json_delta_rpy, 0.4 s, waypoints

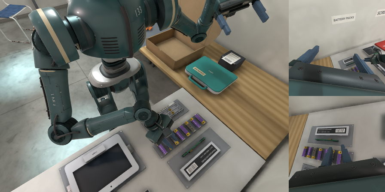R 463 -10 119, 57 32 -75, 33 -93 -15, 27. L 365 327 476, 90 -30 -32, -39 -88 -28, 110. Base. Camera 564 -229 722, -48 35 -80, 58 82 1

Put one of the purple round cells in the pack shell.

{"right": {"position": {"x": -28.5, "y": -29.7, "z": -27.6}, "rotation": {"roll": -10.2, "pitch": 2.9, "yaw": -18.3}}, "left": {"position": {"x": 0.6, "y": 0.2, "z": -0.3}}, "base": {"forward": -0.2, "left": -0.1, "turn_left": 0.0}}
